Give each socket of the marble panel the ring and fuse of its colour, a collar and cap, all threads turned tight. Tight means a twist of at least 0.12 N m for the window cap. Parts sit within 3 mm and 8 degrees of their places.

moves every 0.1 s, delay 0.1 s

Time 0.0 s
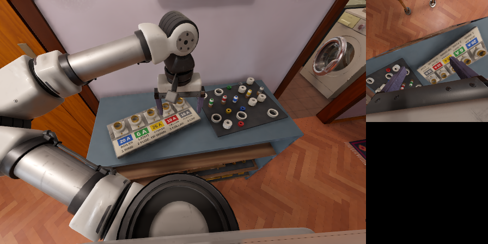C553 R496590327500600501400500494110e418545282

hold
B501498500
B502494498
B504488496
B507482494
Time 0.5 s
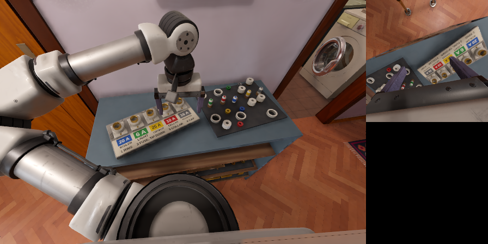C553 R499591328501600501400501494110e421547283

B509476493
B511470492
B512466490
B514462489
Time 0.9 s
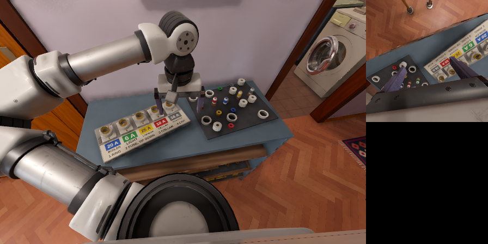C553 R500591328501600501400501495110e420547283

B514459488
B515457488
B516456487
B516456487
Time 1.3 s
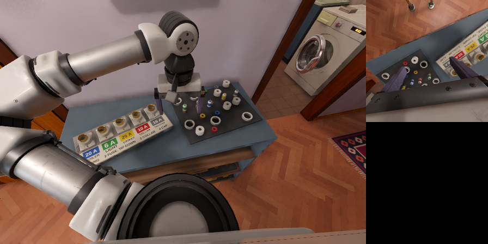C554 R500590328500600501400500494110e420546282

B516457487
B515458487
B514461488
B512464490
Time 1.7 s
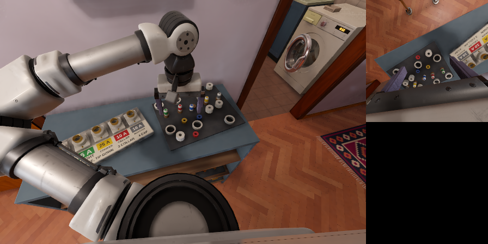C553 R503591331500600501400500495110e422547285

B511468491
B510473492
B508479493
B506485495
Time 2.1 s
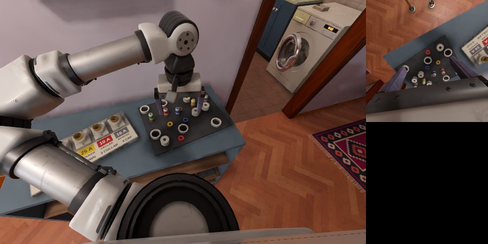C554 R504593327500600501400500495110e424549282

B503491497
hold
hold
hold
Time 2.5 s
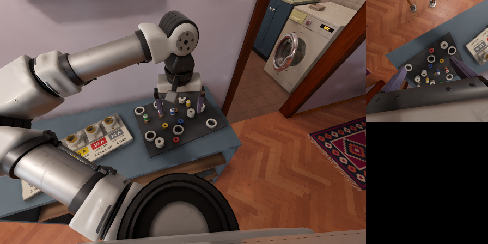C554 R497589327500600501400500495110e419545283

hold
hold
R500505504500500500460
R500512510500500500460
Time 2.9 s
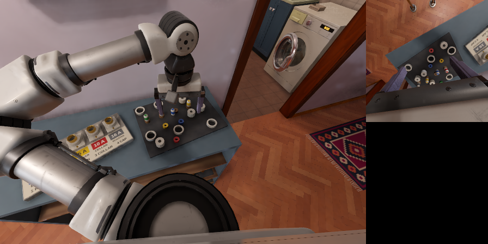C554 R499592328500600501400500494110e421547283

R500522518500500500460
R500530525500500500460
R500536530500500500460
R500538533500500500460
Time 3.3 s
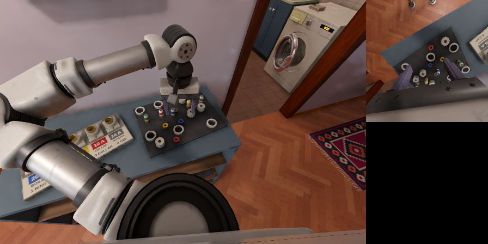C554 R499602336500600500400500494071e422551288

R500539534
R500540534
R500540533
R500538532
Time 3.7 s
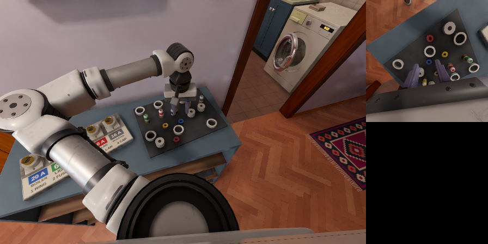C554 R499616348500600500400500494040e425559297

R500532528
R500526523500500501500
R500518517
R500512511
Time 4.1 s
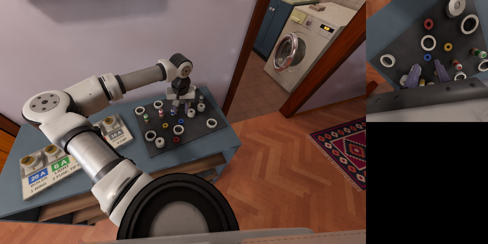C554 R499631361500600499400500494038e428566304

R500506505
hold
R500500500
hold
hold
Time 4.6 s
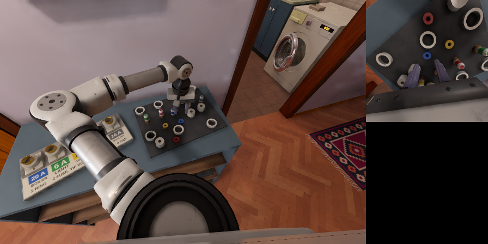C554 R500633363500600500400500494038e430568306

hold
R500507500
R500516500
R500527500
R500532500
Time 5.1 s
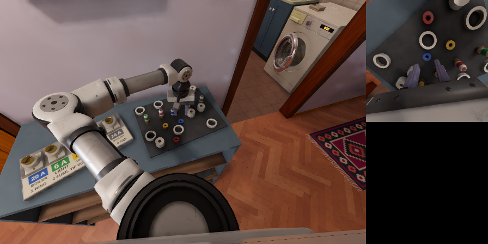C554 R499636363500600499400500494038e430569306

R500530500
R500523500
R500517500501500500500
R500513500
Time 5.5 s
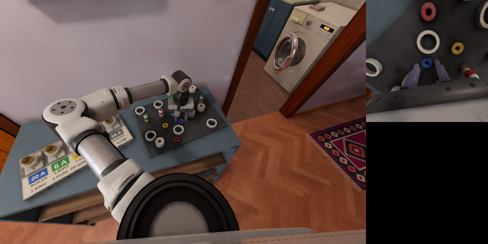C554 R499648363500600499400500494038e430575307

R500508500
hold
hold
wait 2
R500500500500500500480
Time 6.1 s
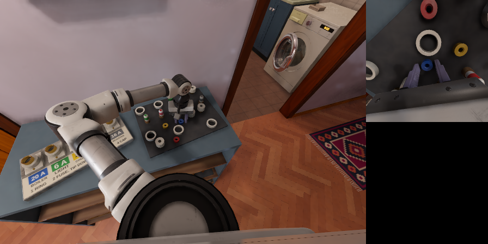C554 R499651363500600500400500494038e430577307

hold
hold
hold
hold
hold
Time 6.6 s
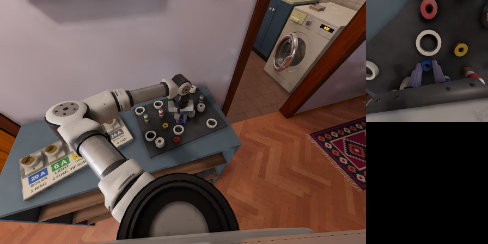C554 R499651363500600500400500494027e430577307

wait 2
R500492500500500500490
R500482500
R499467500500499500500
R496458498500498500500
R482460493500495500500
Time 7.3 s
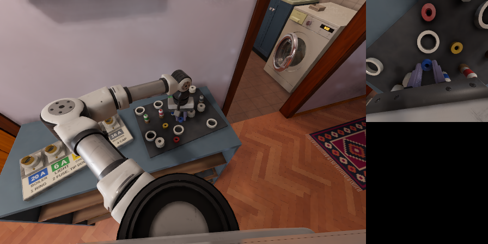C554 R499646363500600500400500494026e430573306

R465470487499493500500
R452483482499492500500
R448492481500491500500
R447499480500490500500
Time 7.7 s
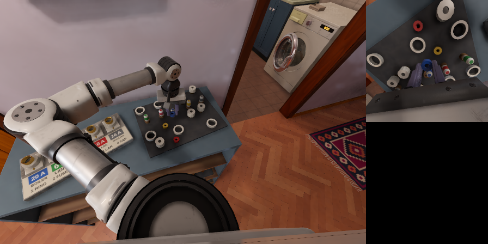C554 R487631359500600500401500485026e423566295

R447500480500489500500
R447500480499489500500
R446500480499489500500
R446500480500489500500
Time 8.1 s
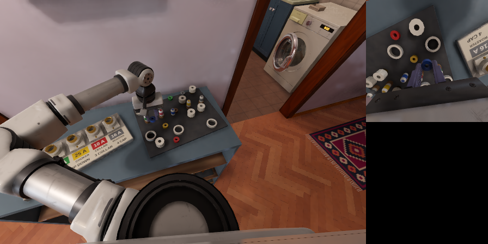C554 R465631350500600500404500470026e414565276

R447500480500490500500e492503458
R447500480500490500500e494505460
R447500481500490500500
R446500480500489501500
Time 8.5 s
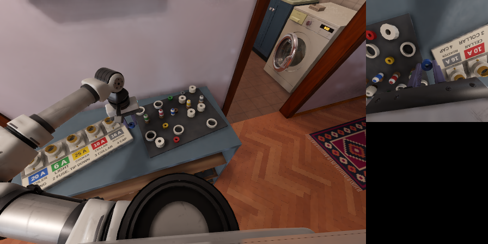C554 R446631343500600500409500458026e410566258

R447500480499489501500
R446500480499489500500
R447500481500490500500
R447500480500490501500
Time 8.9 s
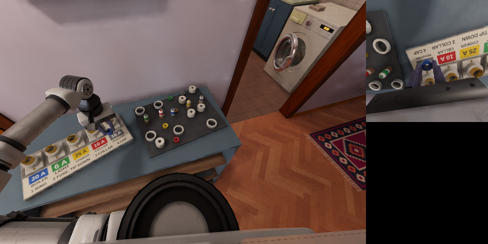C554 R423631335500600500417500445026e410567245

R447500480500490501500
R446500480500489500500
R446500481500489500500
R447500481500490501500
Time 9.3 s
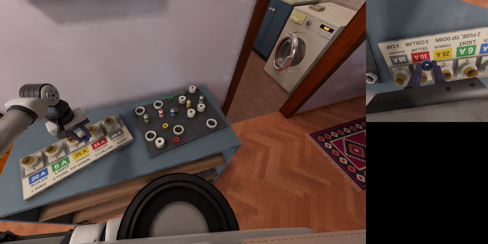C554 R401631327500600500426500433026e411567237

R447500480500490501500
R447500480500489501500
R447500481500489500500
R448500481500490500500
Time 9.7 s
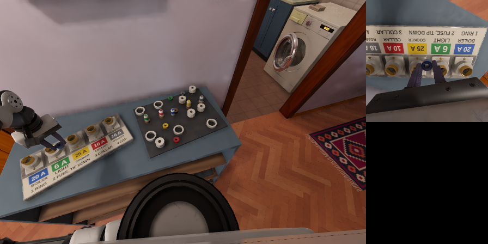C554 R376631318500600500438500421026e411568235

R449500481500490501500
R454500483500491501500
R462500487500493501500
R473500491500495501500
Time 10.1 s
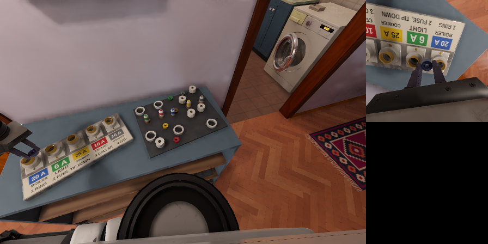C554 R357631311500600500449500414026e410570239

R483500494500496501500
R492500497
R497500499
hold
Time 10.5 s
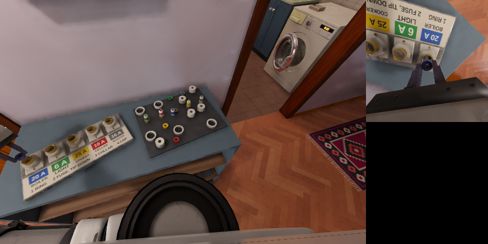C554 R347631308500600500455500411026e410570242

hold
R500505501
R499511501
R498514501
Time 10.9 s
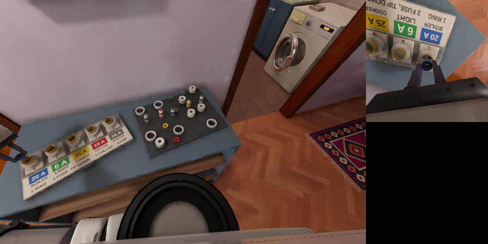C554 R347633308500600500455500411026e410571242

R498514501
R499512500
R500509500
R500505500
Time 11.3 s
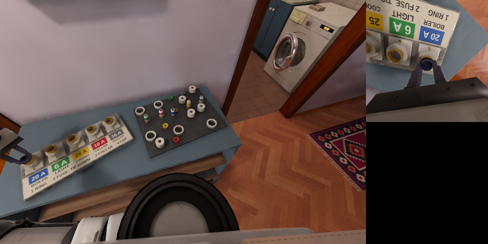C554 R346637308500600500455500411026e410574243

hold
hold
hold
R500500500500500500512
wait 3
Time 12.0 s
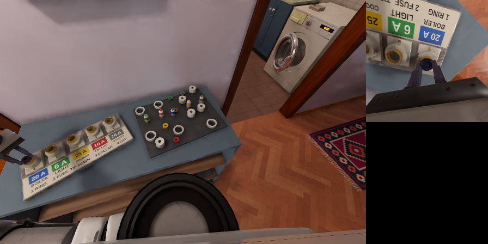C554 R346639308500600500455500411026e409574243

hold
hold
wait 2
R502492501
R507485505500501500500
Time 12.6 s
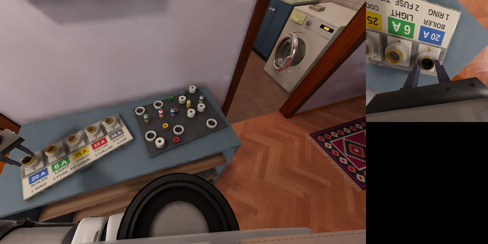C554 R346639308500600500455500411038e409574243

R520481514500503500500
R533484524500504500500
R542490531500505500500
R546496533500505500500
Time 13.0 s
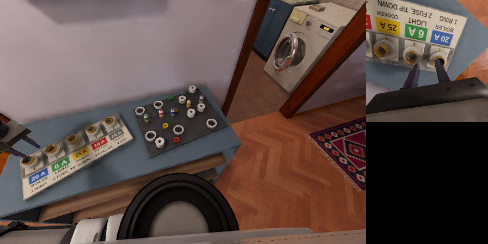C554 R356632315499600500452500413038e410570242

R548499535500506499500
R548500535500506499500
R548500535500506499500
R548501534500506500500
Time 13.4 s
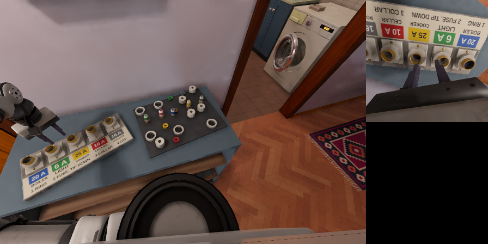C554 R376631329500600500444500417038e410569244

R548500535500506500500
R548500535500506500500
R548500535500506499500
R548500535500506499500e502503529
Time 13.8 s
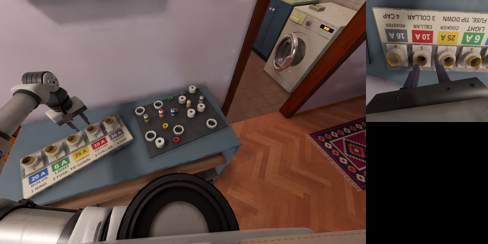C554 R396631343499600500438500422038e410568252

R548500535500506500500e503504530
R548500535500506500500e505501533
R548500534500506500500e507499536
R548500534500506500500
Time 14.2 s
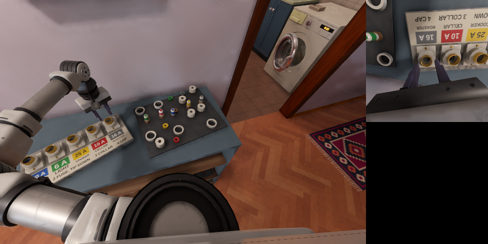C554 R416631357500600500431500428038e411568265

R548500535500506500500
R547500535501506500500
R548500535501506499500
R548500535500506499500
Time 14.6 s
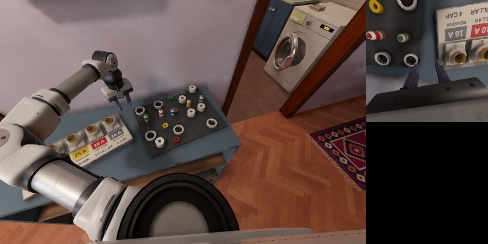C554 R436631372500600500425500434038e416568281

R548500535500506500500
R548500534500506500500
R548500534501506500500
R547500535501506500500
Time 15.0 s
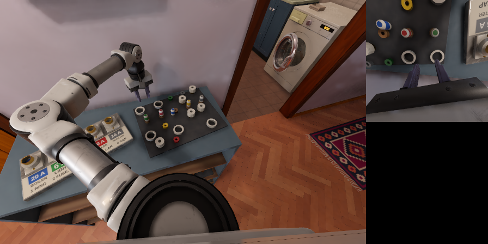C554 R456631386500600499420500440038e424568298

R547502535500506500500
R546503533500506500500
R541507529500506500500
R534509524501505500500
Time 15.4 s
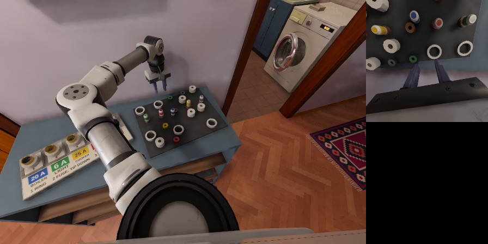C554 R473631398500600499415500447038e438569315

R523510517501503500500
R514509510
R506506505500501500500
hold
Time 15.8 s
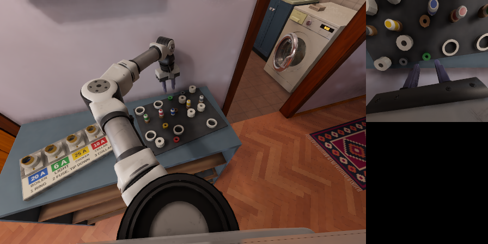C554 R483635405500600500413500451038e447572323

hold
hold
hold
R499506500
R499514500
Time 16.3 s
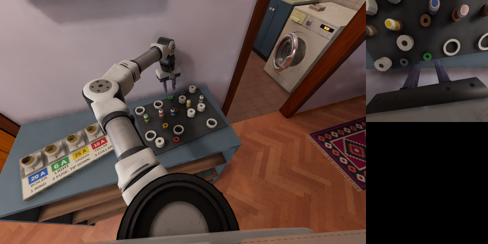C554 R484636406500600500413500452038e448572323

R499523499
R500526499
R500525499
R500520500
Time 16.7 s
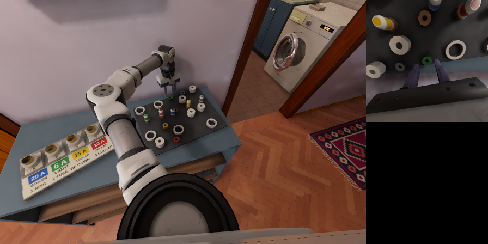C554 R484644406500600499413500452038e448576323

R500515500
R500511500
R500506500
hold
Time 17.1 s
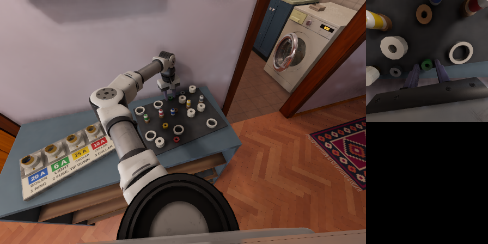C554 R484651406500600499413500451038e448580323

hold
hold
R500500500501500500480
hold
R500500500500500500500
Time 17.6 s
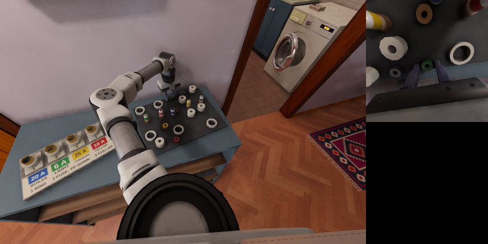C554 R484651406500600500413500452038e448580323

R500500500
hold
hold
hold
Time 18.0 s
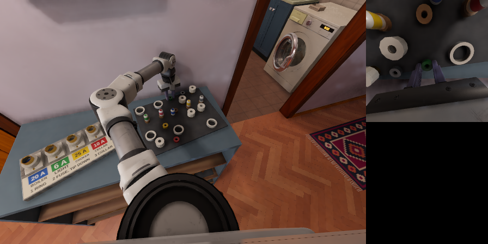C554 R484651406500600500413500452026e448580323

hold
R500500500500500500491
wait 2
R500491500
R500481500
R498465499500499500500
R493456495
R479458486500498500500
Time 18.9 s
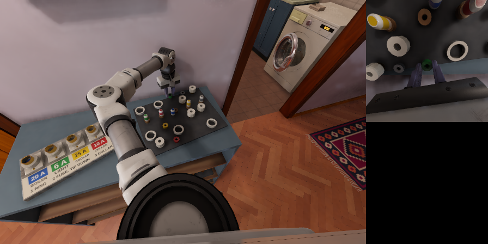C554 R484646406500600500413500451026e447576323

R465471475500497500500
R455485468499496500500
R453494465499496500500
R452499465499495500500
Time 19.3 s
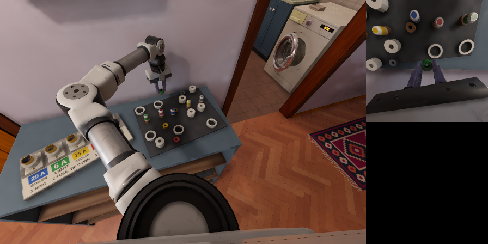C554 R471631397500600500415500448026e436569313

R451500465500495500500
R451500465500495499500
R451500464500496500500
R451500465499496500500
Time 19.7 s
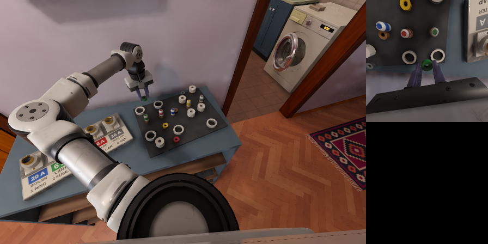C554 R453631384500600500418500443026e423567296

R452500465499495500500e481504459
R452500465499495500500e484503460
R451500465500495500500
R451500465500495500500
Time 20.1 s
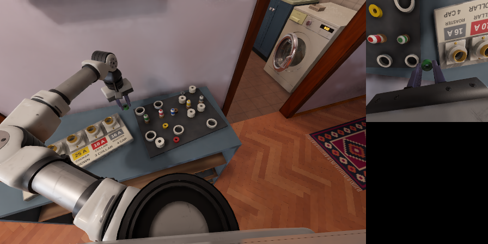C554 R431631368500600500422500437026e415568279

R452500465500495500500
R452500465499496500500
R451500465499496500500
R451500465500495500500
